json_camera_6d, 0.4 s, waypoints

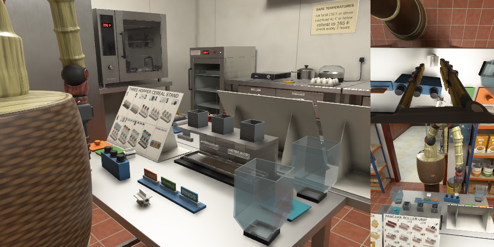R -366 105 1042, 2 97 23, -71 -15 69, 45. Base. Camera 435, -2 -97 -24
{"arm": {"position": [-0.366, 0.105, 1.042], "rotation": [-0.704, 0.176, -0.688, -0.710, -0.153, 0.688], "gripper": 0.045}, "base": [0.000, 0.000, 0.000]}

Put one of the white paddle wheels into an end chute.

{"arm": {"position": [-0.373, 0.109, 1.044], "rotation": [-0.713, 0.171, -0.680, -0.701, -0.165, 0.694], "gripper": 0.045}, "base": [0.000, 0.000, 0.000]}
